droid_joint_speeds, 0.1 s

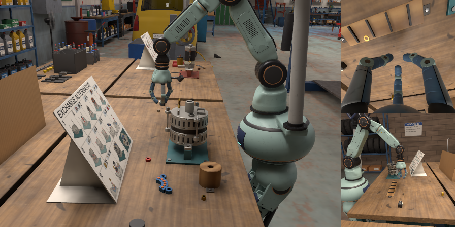R joints 2 21 109 1 44 -46, 457 -15 102, 0 1 -100, 73 68 1, 26, tips 0 -21 147, 18 10 147, -19 10 147. Torso joints 309. Base. Camera 358 1418 536, 4 -95 -32, -100 -5 3

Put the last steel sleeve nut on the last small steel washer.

[0.39, 0.23, -0.11, 0.02, -0.15, -1.70, 0.81, 0.000, 0.000, 0.000, 0.000, 0.000, 0.000, 0.000, 0.000, 0.000, 0.000, 0.000, 0.000, 0.00]
